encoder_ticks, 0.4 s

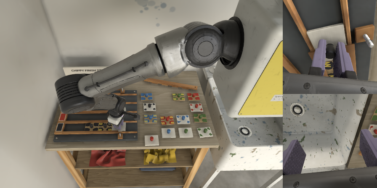R joints -18 23 -20 140 23 -109 22, 222 -185 1028, -2 14 -99, -24 96 14, 94. L joints -23 69 -35 99 48 -41 96, 187 494 860, 0 -1 -100, -91 42 0, 16. Torso joints 582. Base. Camera -408 394 1743, 67 -2 -74, -2 -100 0
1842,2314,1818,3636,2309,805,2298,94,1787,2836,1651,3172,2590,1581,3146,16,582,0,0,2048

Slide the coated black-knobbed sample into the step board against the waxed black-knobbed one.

1842,2314,1818,3636,2309,804,2298,94,1789,2859,1647,3121,2658,1623,3079,28,582,0,0,2048
